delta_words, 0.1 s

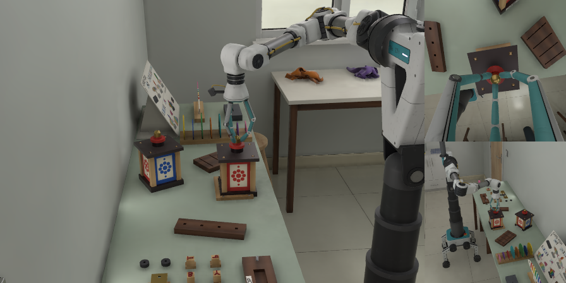R 66 673 1559, 1 100 -1, 60 0 80, 19, tips 0 -15 199, 14 9 198, -14 8 199. Base. Camera 872, -1 40 92, 100 3 0

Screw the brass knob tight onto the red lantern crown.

R up 1 cw 1 close 16t500512496i480493493m519489492 B500500500
